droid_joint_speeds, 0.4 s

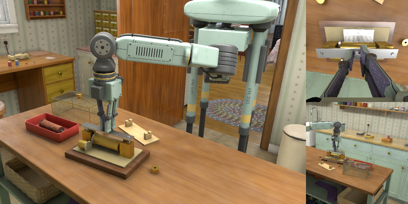R joints -20 109 88 77 -108 -96 -57, 775 -203 957, 0 0 -100, 2 100 0, 14. Torso joints 615. Base. Camera 1394 254 1331, -84 -41 -36, -44 90 2

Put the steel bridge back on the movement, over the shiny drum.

[-0.01, -0.03, 0.01, 0.03, 0.03, 0.03, -0.02, 0.92, 0.000, 0.000, 0.000, 0.000]
